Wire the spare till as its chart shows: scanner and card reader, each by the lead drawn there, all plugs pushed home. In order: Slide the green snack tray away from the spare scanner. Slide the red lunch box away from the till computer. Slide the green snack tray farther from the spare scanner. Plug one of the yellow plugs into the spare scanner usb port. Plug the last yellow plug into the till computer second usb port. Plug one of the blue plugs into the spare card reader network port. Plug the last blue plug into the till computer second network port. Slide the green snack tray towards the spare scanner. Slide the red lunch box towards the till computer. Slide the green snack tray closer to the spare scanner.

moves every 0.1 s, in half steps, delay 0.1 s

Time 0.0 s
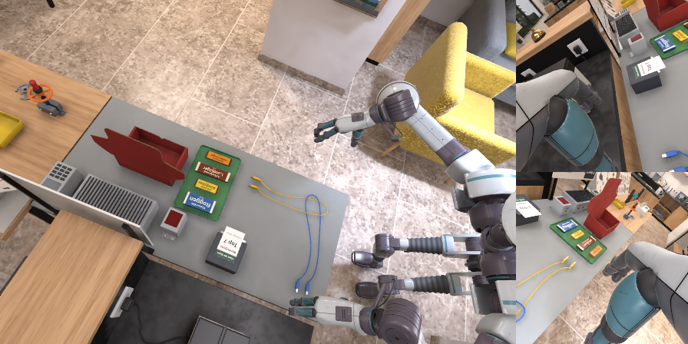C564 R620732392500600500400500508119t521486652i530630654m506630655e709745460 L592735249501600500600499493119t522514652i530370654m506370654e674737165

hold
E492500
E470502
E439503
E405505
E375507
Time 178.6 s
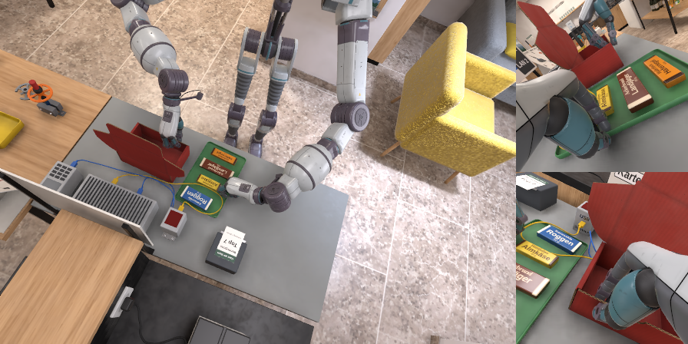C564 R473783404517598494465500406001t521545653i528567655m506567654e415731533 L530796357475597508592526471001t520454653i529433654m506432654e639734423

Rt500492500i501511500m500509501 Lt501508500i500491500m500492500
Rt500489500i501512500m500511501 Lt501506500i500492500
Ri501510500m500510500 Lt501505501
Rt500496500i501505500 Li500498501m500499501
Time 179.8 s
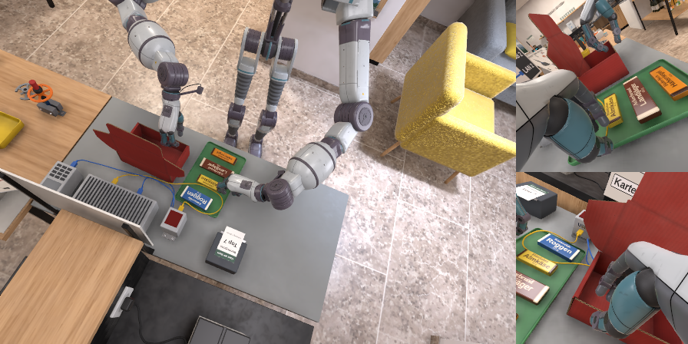C564 R473773404517598494465500406027t521534653i530582654m506582654e412727532 L530786357475597508592526471019t521462654i529423655m506423655e641731421

R479452537t500493500i500507500m500507500e461428529 L481430457t500511500i500489500m500489500
R474454549t500490500i500510500m500510500e455410540 L477430452t500511500i500489500m500489500
R474462551t501489500i500511500m500511500e458408544 L478436454t500511500i500489500m500489500
R475470548t501489500i500511500m500511500e466412542 L481448461t500511500i500489500m500490500
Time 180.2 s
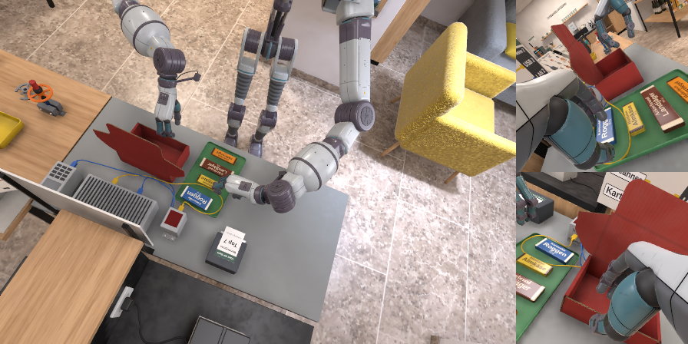C564 R469763411517598493464499407041t521528653i530588654m506589654e405714537 L526772349475596508592526471044t521474653i529410655m506409655e637723415

R479472543t500489500i500511500m500511500e474424542 L483450461t500511500i500489500m500490500
R480470541500498500500t500490500i500510500m500510500e492458551 L483446461t500509500i500492500m500492500
R481474543i500506500m500506500e511506563 L484454463
R480474539e526540566 L485456466
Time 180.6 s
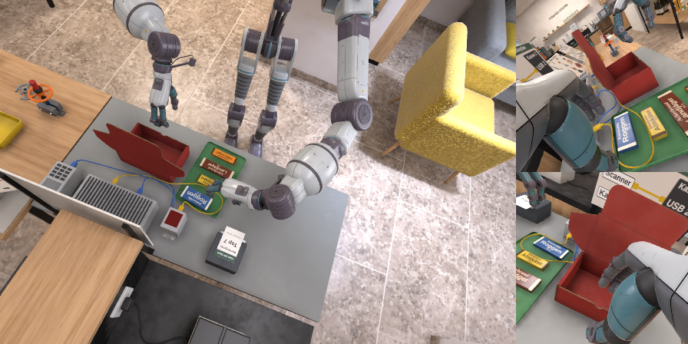C564 R464757420517598493465500406068t521514653i530603654m506603654e401700546 L523761341475596508592527471070t521487654i530396655m506397655e629715410

R480480533e528542555 L486458470
R487486523 L492472479
L496488491
hold
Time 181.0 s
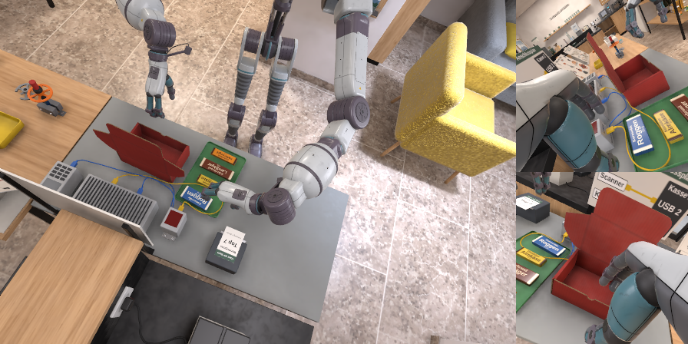C564 R461753427517598493465499406074t521511653i530605654m506605654e406707558 L520753335475596508592527471074t521489654i530395655m506395655e623709406

hold
L500496498
hold
hold
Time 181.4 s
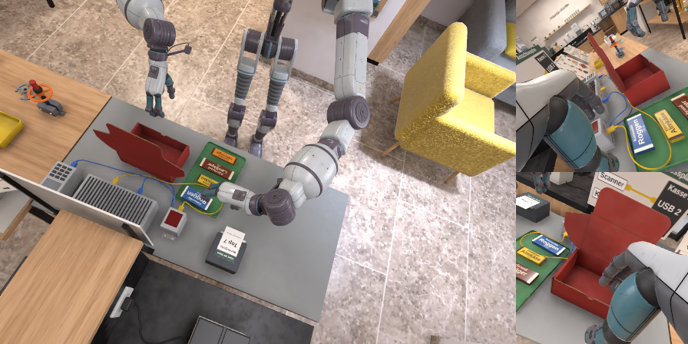C564 R461753427517598493465500406074t521511653i530605654m506605654e406707558 L520753334475596508592526471074t521489654i530395655m506395655e623709406

R498502502
L500500500
hold
hold
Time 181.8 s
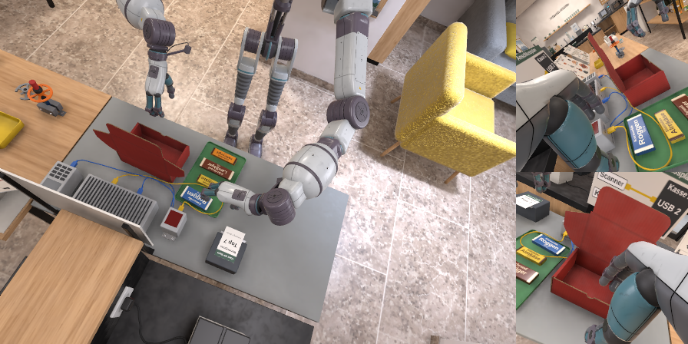C564 R460753428517598494465500406074t521511653i530605654m506605654e406707559 L520753335475596508592526471074t521489654i530395655m506395655e623709406

hold
hold
hold
hold
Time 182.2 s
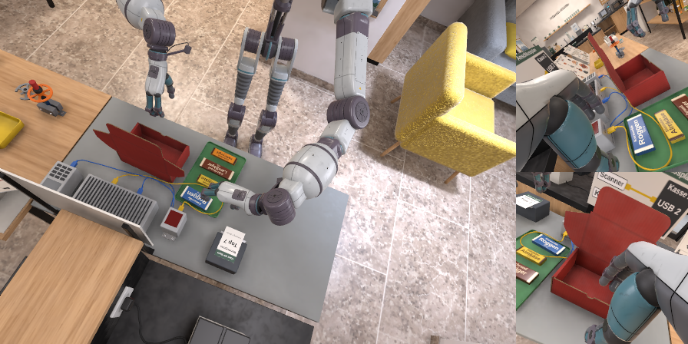C564 R460753428517598493465500406074t521511653i530605654m506605654e406707559 L520753335475596508592526471074t521489654i530395655m506395655e623709406

hold
hold
hold
hold
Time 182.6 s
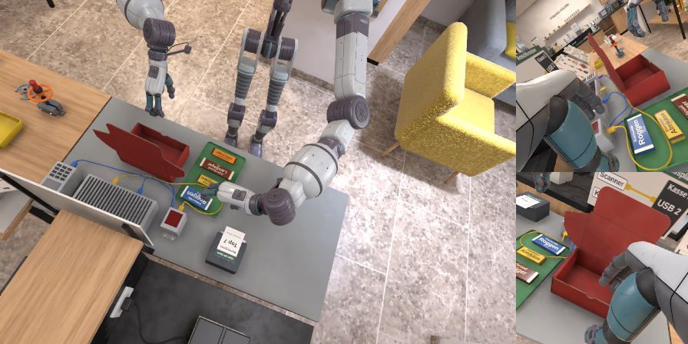C564 R460753428517598493465500406074t521511653i530605654m506605654e406707559 L520753334475596508592526471074t521489654i530395655m506395655e623709406

done
